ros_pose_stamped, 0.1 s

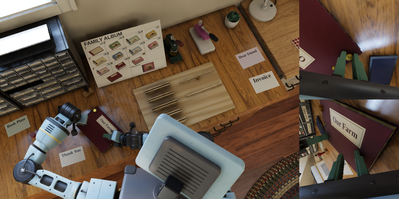R 378 318 50, 11 78 -61, -8 -61 -79, 25. L 433 478 41, -1 1 -100, 0 100 1, 15. Base. Camera 142 62 1435, 32 5 -95, 14 -99 0
right_pose: {position: {x: 0.3776, y: 0.3182, z: 0.0505}, orientation: {x: -0.896, y: 0.059, z: -0.031, w: 0.440}}
right_gripper: {position: 0.0245}
left_pose: {position: {x: 0.4333, y: 0.4776, z: 0.0412}, orientation: {x: 0.000, y: -1.000, z: -0.006, w: 0.005}}
left_gripper: {position: 0.0152}
base: {forward: 0.0000, left: 0.0000, turn_left: 0.000}

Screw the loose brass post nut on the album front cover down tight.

right_pose: {position: {x: 0.3778, y: 0.3177, z: 0.0456}, orientation: {x: -0.898, y: 0.060, z: -0.030, w: 0.435}}
right_gripper: {position: 0.0257}
left_pose: {position: {x: 0.4346, y: 0.4777, z: 0.0412}, orientation: {x: -0.113, y: -0.994, z: -0.006, w: 0.008}}
left_gripper: {position: 0.0000}
base: {forward: 0.0000, left: 0.0001, turn_left: 0.000}
